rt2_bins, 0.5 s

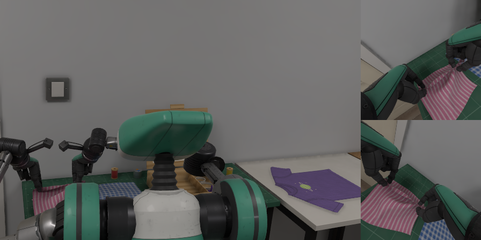R 561 216 855, -4 11 -99, 96 27 -1, 0, tips 15 41 122, 16 57 124, 6 45 62, -10 43 56, -22 42 51. L 550 339 855, 0 -28 -96, -100 -2 1, 0, tips 15 -36 124, 17 -50 125, 6 -45 63, -10 -43 56, -22 -42 51. Base. Camera -799 210 1502, 93 -24 -28, -22 -97 8

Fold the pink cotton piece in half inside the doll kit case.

0 128 128 134 128 128 128 255 127 128 129 128 128 128 128 128 129 128 128 128 128 128 128 128 128 133 128 128 128 255 128 128 128 128 128 128 128 128 128 127 128 129 128 128 128 128 128 128
